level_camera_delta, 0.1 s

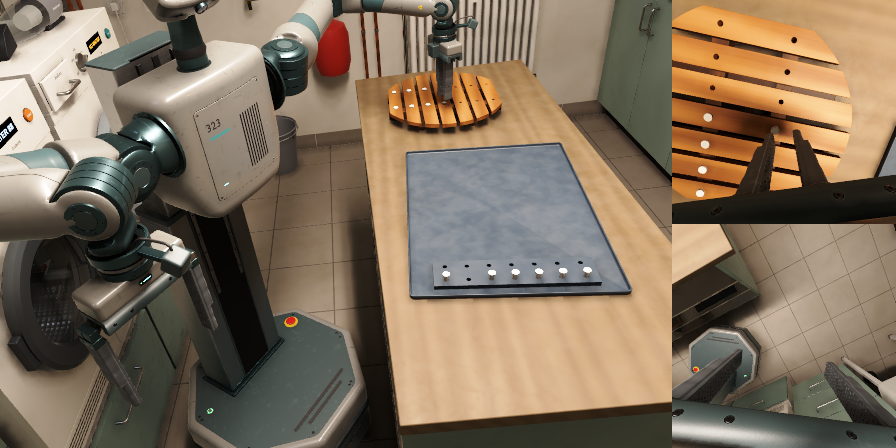R -289 548 464, 0 100 0, -56 0 -83, 128. L 245 713 1536, 0 100 -1, 31 -1 -95, 28. Base. Camera 791, -7 60 79, 99 12 0

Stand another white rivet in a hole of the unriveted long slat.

R500500500500500500500 L499487435500500500500 B500500500
